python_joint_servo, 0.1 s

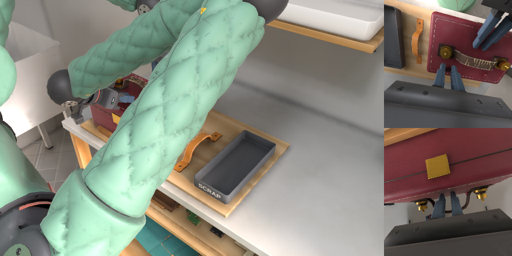R joints 129 3 -103 138 -116 89 -48, 466 162 152, 82 13 -56, -15 99 0, 14. L joints 138 39 -117 127 123 -75 83, 545 100 202, 0 0 -100, -15 99 0, 14. Torso joints 474. Camera 61 -595 708, 51 59 -63, 75 -66 -1
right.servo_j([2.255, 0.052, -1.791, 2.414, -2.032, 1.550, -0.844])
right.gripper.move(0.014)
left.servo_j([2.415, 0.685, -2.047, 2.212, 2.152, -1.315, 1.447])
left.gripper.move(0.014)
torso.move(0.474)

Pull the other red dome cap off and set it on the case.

right.servo_j([2.244, 0.054, -1.797, 2.413, -2.031, 1.540, -0.846])
left.servo_j([2.395, 0.703, -2.070, 2.192, 2.119, -1.318, 1.414])
left.gripper.move(0.000)
